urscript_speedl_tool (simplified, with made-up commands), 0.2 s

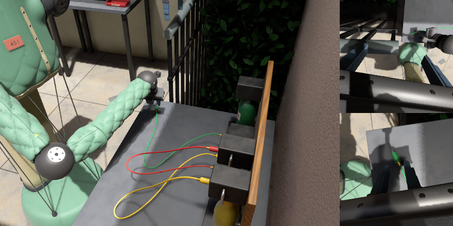R -101 920 1132, 9 90 42, 98 0 -20, 30. L 1 530 1266, 0 100 0, -48 0 -88, 110. Base. Camera 993, -2 66 75, 100 3 0

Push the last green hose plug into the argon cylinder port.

right: speedl(in_tool([-0.006, 0.003, 0.035, 0.15, 0.00, -0.29]), a=5)
right: rq_move(185)
left: speedl(in_tool([0.000, 0.000, 0.000, 0.00, 0.00, 0.00]), a=5)
left: rq_move(0)
set_base([0.000, 0.000, 0.00])
